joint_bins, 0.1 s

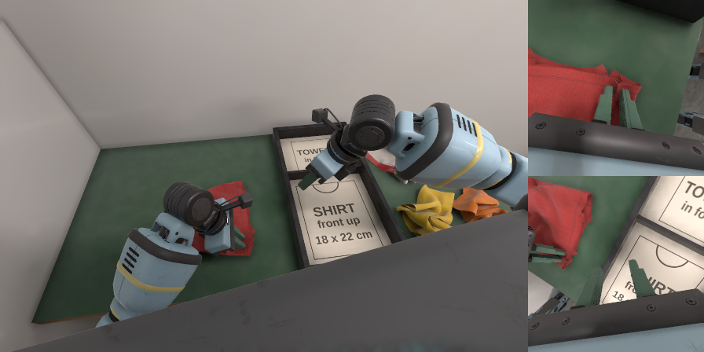R joints 60 54 -52 120 67 -79 23, 437 -215 941, 22 30 -93, 54 -83 -13, 40. L joints 36 1 -38 99 33 -100 -51, 381 -24 822, -6 -37 -93, -99 14 0, 13. Torso joints 484. Base. Head -15 52. Camera 129 -20 1399, 59 -16 -79, -26 -97 0

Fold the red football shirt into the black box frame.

128 128 128 128 128 128 128 93 128 128 128 128 127 128 129 28 128 128 128 128 128 128
